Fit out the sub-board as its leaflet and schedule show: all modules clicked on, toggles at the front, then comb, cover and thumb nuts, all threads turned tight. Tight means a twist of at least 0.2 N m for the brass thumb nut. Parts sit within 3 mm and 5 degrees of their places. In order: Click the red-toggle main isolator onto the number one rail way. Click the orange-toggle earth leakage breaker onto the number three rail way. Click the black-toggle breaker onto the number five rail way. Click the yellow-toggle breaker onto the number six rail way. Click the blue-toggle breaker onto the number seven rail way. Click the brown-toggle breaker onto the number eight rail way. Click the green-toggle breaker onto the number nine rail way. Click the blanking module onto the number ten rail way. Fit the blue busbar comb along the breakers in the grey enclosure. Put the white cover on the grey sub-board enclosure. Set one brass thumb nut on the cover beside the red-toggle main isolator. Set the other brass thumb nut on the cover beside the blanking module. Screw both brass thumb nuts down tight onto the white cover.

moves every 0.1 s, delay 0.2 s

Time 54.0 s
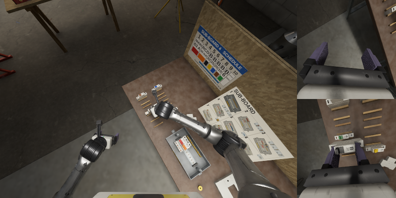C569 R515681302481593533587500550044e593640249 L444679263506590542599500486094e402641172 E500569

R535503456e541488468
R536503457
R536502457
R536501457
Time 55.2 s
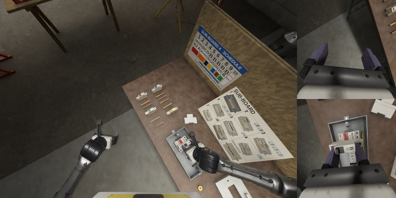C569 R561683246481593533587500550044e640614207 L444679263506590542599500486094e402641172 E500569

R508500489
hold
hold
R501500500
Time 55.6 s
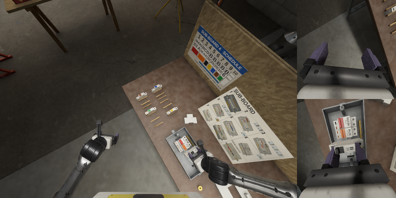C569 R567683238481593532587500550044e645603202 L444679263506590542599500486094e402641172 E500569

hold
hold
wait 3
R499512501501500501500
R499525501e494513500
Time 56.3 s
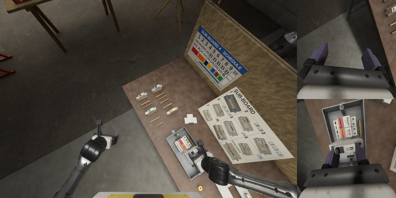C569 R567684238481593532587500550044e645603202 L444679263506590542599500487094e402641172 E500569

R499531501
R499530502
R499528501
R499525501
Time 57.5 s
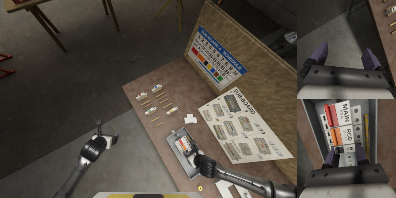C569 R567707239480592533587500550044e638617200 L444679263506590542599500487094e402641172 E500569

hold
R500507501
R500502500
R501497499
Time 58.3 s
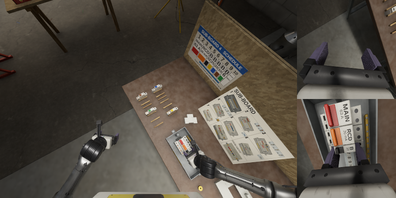C569 R567707239480592534587500550044e638617200 L444679263506590542599500487094e402641172 E500569

R500500500
hold
hold
hold
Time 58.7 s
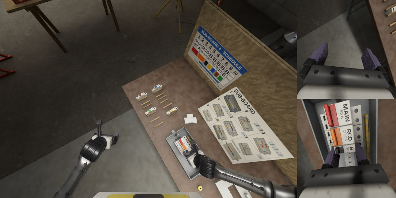C569 R567707239480592534587500550044e637617200 L444679263506590542599500487094e402641172 E500569

hold
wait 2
R500489500
R500475500500500500504
R500463503
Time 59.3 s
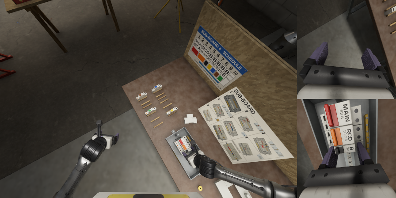C569 R567707239480592534587500550055e638617200 L444679263506590542599500487094e402641172 E500569

R498459508
R493470523e505493517
R489486540
R486496549500500500500
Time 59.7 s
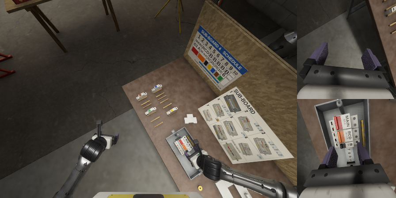C569 R566693240480592534587500550055e642610201 L444679263506590542599500486094e402641172 E500569

R486499549
R486499548
R486499549
R487499549
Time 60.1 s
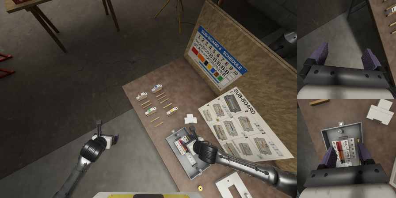C569 R561689259481592534587500550059e639615212 L444679263506590542599500487094e402641172 E500569

R487499549
R486499549e481512533
R486500549
R487500548
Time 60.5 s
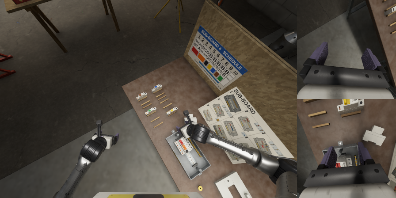C569 R555689280481592533587500550059e631623224 L444679263506590542599500487094e402641172 E500569

R488501545
R491509534
R495516520
R498513507
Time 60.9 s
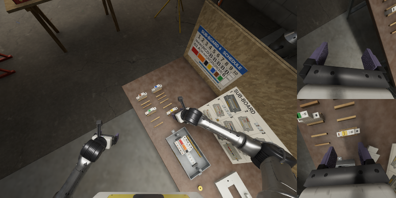C569 R549690303481592534587500550059e620628240 L444679263506590542599500487094e402641172 E500569

hold
R500500500
hold
hold
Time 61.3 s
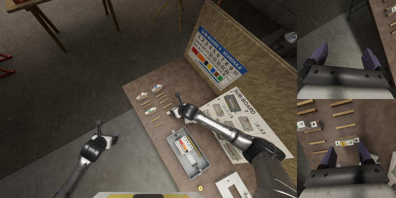C569 R548694306481592533587500550059e618629241 L444679263506590542599500487094e402641172 E500569

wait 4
R500511500499500499500
R500522500
R499525500
R500523500
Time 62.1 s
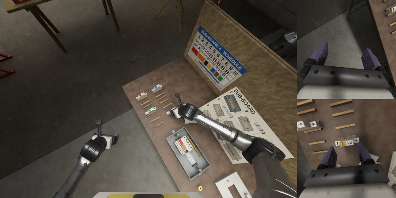C569 R548696306481592533587500550059e617630241 L444679263506590542599500487094e402641172 E500569

R501520500
R500517500500500500470
R500511500
R500504500
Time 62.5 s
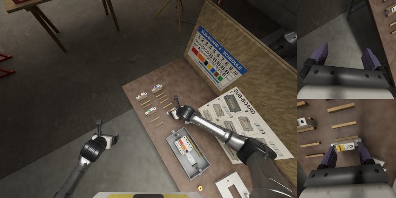C569 R548707306481593533587500550059e613634240 L444679263506590542599500487094e402641172 E500569

hold
hold
hold
hold
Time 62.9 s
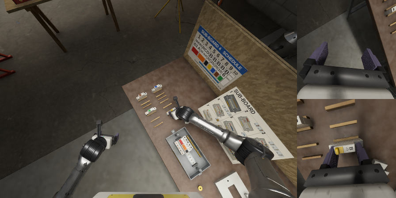C569 R548708306481593533587500550046e612634240 L444679263506590542599500487094e402641172 E500569

hold
hold
R500488500
R500475500
R501461501e515485505
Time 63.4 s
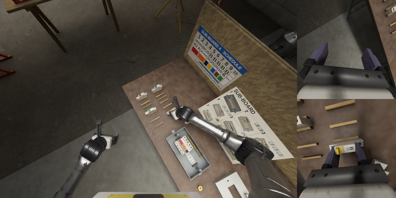C569 R548708306481593533587500550044e612634240 L444679263506590542599500487094e402641172 E500569

R501453500
R502451494
R505457484
R509472470
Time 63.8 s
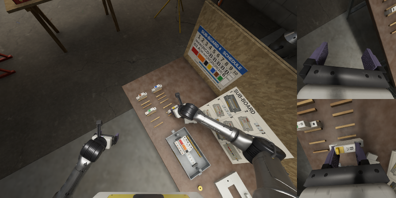C569 R548691306481593533587500550044e618629241 L444679263506590542599500486094e402641172 E500569

R513489457
R514499451
R514502450
R515502451
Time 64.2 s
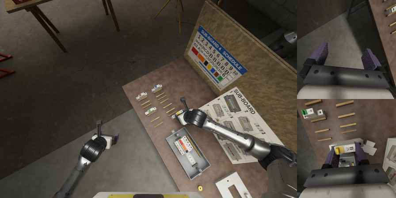C569 R553681291481593533587500550044e627623234 L444679263506590542599500486094e402641172 E500569

R515502450e521481471
R515502450
R514502451
R514502451
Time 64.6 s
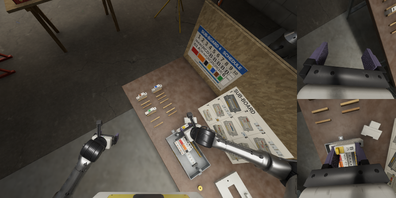C569 R559682270481593533587500550044e636617221 L444679263506590542599500486094e402641172 E500569

R515502451
R515502451
R514502454
R510501463
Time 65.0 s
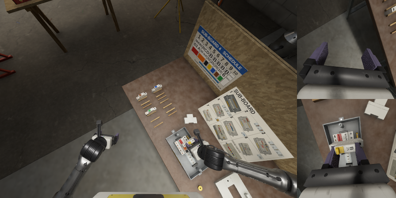C569 R566683246481593533587500550044e645605206 L444679263506590542599500486094e402641172 E500569

R507501476
R503500488
hold
hold
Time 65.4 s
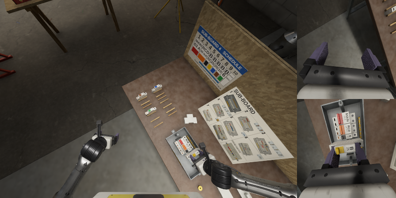C569 R569683234481593533587500550044e647601202 L444679263506590542599500486094e402641172 E500569

R500500501
hold
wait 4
R500512500501500500500
R500525501501500501500
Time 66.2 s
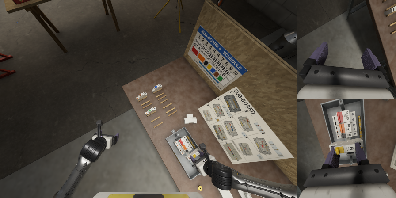C569 R569683234481593533587500550044e647600202 L444679263506590542599500487094e402641172 E500569

R500531501
R500531501e491518500
R500529501
R499526501
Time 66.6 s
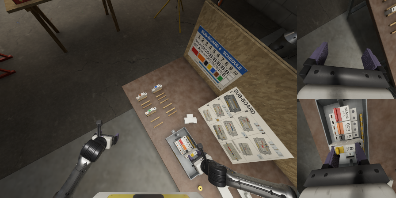C569 R569694235480592533587500550044e644605200 L444679263506590542599500487094e402641172 E500569

R500521500
R500516500
R500511501
R500507501501500500500
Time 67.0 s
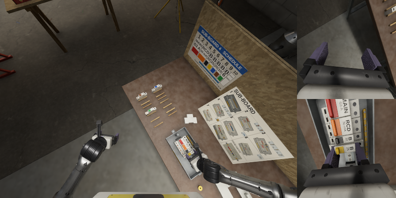C569 R569704235481592533587500550044e641612200 L444679263506590542599500487094e402641172 E500569

R500506501
R500507502
R499508502
R499508502
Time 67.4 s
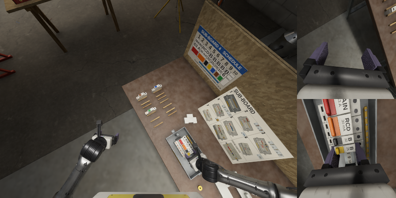C569 R569707235480592534587500550044e639614199 L444679263506590542599500487094e402641172 E500569

R500508502
R500507502
R501502501
R501497500
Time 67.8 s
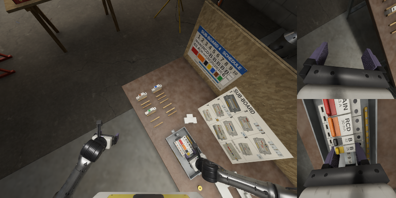C569 R569707235480592535587500550044e639615199 L444679263506590542599500487094e402641172 E500569

R501496500
hold
hold
R501498500500500500511
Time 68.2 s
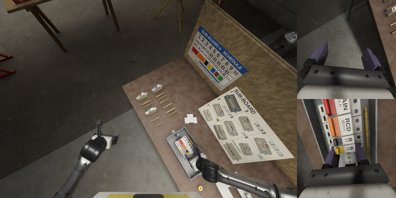C569 R569707235480592534587500550044e639614199 L444679263506590542599500487094e402641172 E500569

R500499500
R500500500
hold
hold
hold
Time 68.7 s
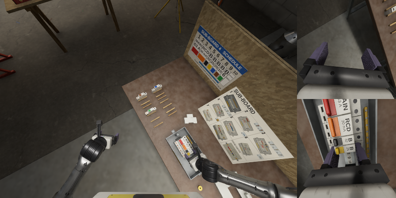C569 R569707235480592534587500550052e639614199 L444679263506590542599500487094e402641172 E500569

hold
hold
R501486500
R500472501499500500504
R498461506
